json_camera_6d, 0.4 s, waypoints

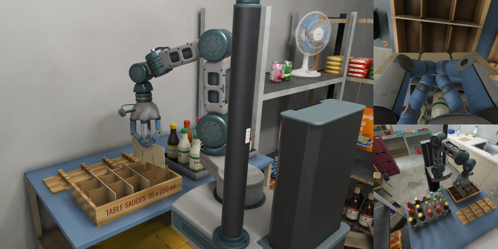R -148 68 1144, 4 96 27, 0 -27 96, 2, tips 0 -10 155, 10 0 155, 0 11 156, -11 0 156. Base. Camera 613, 1 -95 -32
{"arm": {"position": [-0.148, 0.068, 1.144], "rotation": [-0.999, 0.035, 0.008, -0.001, -0.270, 0.963], "gripper": 0.002, "thumb": [0.000, -0.010, 0.155], "index": [0.010, 0.000, 0.155], "middle": [0.000, 0.011, 0.156], "ring": [-0.011, 0.000, 0.156]}, "base": [0.000, 0.000, 0.000]}

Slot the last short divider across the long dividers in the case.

{"arm": {"position": [-0.143, 0.072, 1.139], "rotation": [-0.994, 0.015, 0.104, 0.096, -0.269, 0.958], "gripper": 0.000, "thumb": [0.000, 0.015, 0.137], "index": [-0.028, 0.000, 0.122], "middle": [0.000, -0.028, 0.122], "ring": [0.029, 0.000, 0.121]}, "base": [0.000, 0.000, 0.000]}
